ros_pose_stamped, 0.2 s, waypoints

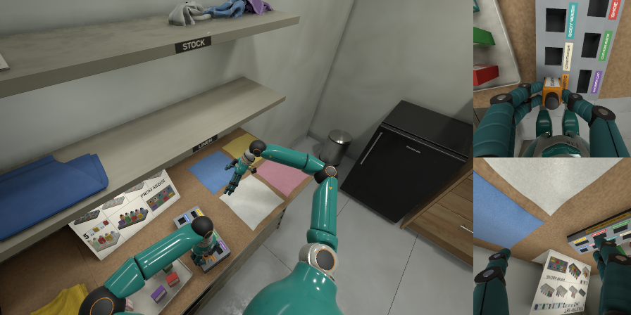R 600 -253 158, 33 41 -85, -79 62 0, 126, tips 0 -75 146, 12 74 147, -12 74 147. L 407 23 78, 0 0 -100, -9 -100 0, 25, tips 0 21 146, 12 -21 147, -12 -21 147. Base. Camera 115 185 949, 50 -51 -70, -68 -74 5
right_pose: {position: {x: 0.5996, y: -0.2527, z: 0.1584}, orientation: {x: -0.420, y: 0.865, z: 0.120, w: 0.246}}
right_gripper: {position: 0.1261}
right_thumb: {thumb_x: 0.0000, thumb_y: -0.0749, thumb_z: 0.1456}
right_index: {index_x: 0.0115, index_y: 0.0736, index_z: 0.1467}
right_middle: {middle_x: -0.0115, middle_y: 0.0736, middle_z: 0.1467}
left_pose: {position: {x: 0.4073, y: 0.0227, z: 0.0783}, orientation: {x: 0.999, y: -0.043, z: -0.001, w: 0.002}}
left_gripper: {position: 0.0252}
left_thumb: {thumb_x: 0.0000, thumb_y: 0.0211, thumb_z: 0.1457}
left_index: {index_x: 0.0115, index_y: -0.0212, index_z: 0.1471}
left_middle: {middle_x: -0.0115, middle_y: -0.0212, middle_z: 0.1469}
base: {forward: 0.0000, left: 0.0000, turn_left: 0.000}

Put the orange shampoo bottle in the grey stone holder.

right_pose: {position: {x: 0.5998, y: -0.2527, z: 0.1584}, orientation: {x: -0.420, y: 0.865, z: 0.120, w: 0.246}}
left_pose: {position: {x: 0.4074, y: 0.0230, z: 0.0770}, orientation: {x: 0.999, y: -0.043, z: -0.001, w: 0.002}}
left_gripper: {position: 0.0309}
left_thumb: {thumb_x: 0.0000, thumb_y: 0.0247, thumb_z: 0.1457}
left_index: {index_x: 0.0115, index_y: -0.0246, index_z: 0.1469}
left_middle: {middle_x: -0.0115, middle_y: -0.0246, middle_z: 0.1467}
